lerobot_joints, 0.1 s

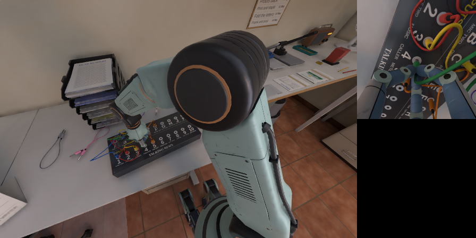R joints -33 20 103 -8 48 33, 386 260 845, 0 0 -100, 99 10 0, 3, tips 0 -10 146, 7 4 146, -10 6 146. Torso joints 150. Base. Camera 53 184 1394, 58 -21 -79, -34 -94 0
{"j1.pos": -33.3, "j2.pos": 20.1, "j3.pos": 103.0, "j4.pos": -8.4, "j5.pos": 48.0, "j6.pos": 32.7, "grip.pos": 2, "thumb_x.pos": 0.0, "thumb_y.pos": -9.6, "thumb_z.pos": 146.4, "index_x.pos": 7.3, "index_y.pos": 4.1, "index_z.pos": 146.5, "middle_x.pos": -9.8, "middle_y.pos": 5.5, "middle_z.pos": 146.4, "t1.pos": 150.1, "forward.pos": 0.0, "left.pos": 0.0, "turn_left.pos": 0.0}

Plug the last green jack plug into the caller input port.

{"j1.pos": -33.1, "j2.pos": 21.2, "j3.pos": 103.4, "j4.pos": -8.6, "j5.pos": 46.6, "j6.pos": 32.8, "grip.pos": 0, "thumb_x.pos": 0.0, "thumb_y.pos": -4.6, "thumb_z.pos": 144.1, "index_x.pos": -0.6, "index_y.pos": -0.7, "index_z.pos": 142.8, "middle_x.pos": -2.3, "middle_y.pos": 1.3, "middle_z.pos": 142.4, "t1.pos": 149.9, "forward.pos": 0.0, "left.pos": 0.1, "turn_left.pos": 0.0}
